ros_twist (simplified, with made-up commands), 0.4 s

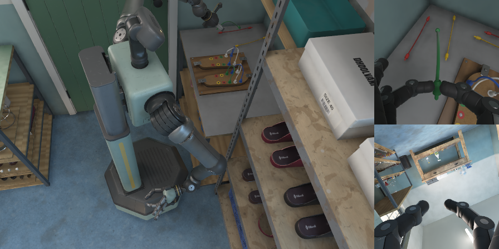R -79 -310 552, -99 9 -7, -11 -95 30, 22, tips 0 -21 145, 23 103 129, 0 19 147, -23 103 129. L 639 343 965, 67 10 -74, 15 -99 0, 6, tips 0 13 130, 23 -77 145, 0 -10 131, -23 -77 145. Base. Camera -166 -825 2089, 26 47 -84, 91 -42 4

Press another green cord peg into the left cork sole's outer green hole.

right_twist: {linear: {x: 0.000, y: 0.000, z: 0.000}, angular: {x: 0.00, y: 0.00, z: 0.00}}
right_gripper: {position: 0.022}
right_thumb: {thumb_x: 0.000, thumb_y: 0.000, thumb_z: 0.000}
right_index: {index_x: 0.000, index_y: 0.000, index_z: 0.000}
right_middle: {middle_x: 0.000, middle_y: 0.000, middle_z: 0.000}
right_ring: {ring_x: 0.000, ring_y: 0.000, ring_z: 0.000}
left_twist: {linear: {x: -0.116, y: 0.057, z: -0.158}, angular: {x: 0.21, y: 1.10, z: -0.26}}
left_gripper: {position: 0.000}
left_thumb: {thumb_x: 0.000, thumb_y: -0.013, thumb_z: -0.015}
left_index: {index_x: 0.000, index_y: 0.000, index_z: 0.000}
left_middle: {middle_x: 0.000, middle_y: 0.015, middle_z: -0.025}
left_ring: {ring_x: 0.000, ring_y: 0.000, ring_z: 0.000}
cmd_vel: {linear: {x: 0.000, y: 0.000}, angular: {z: 0.000}}
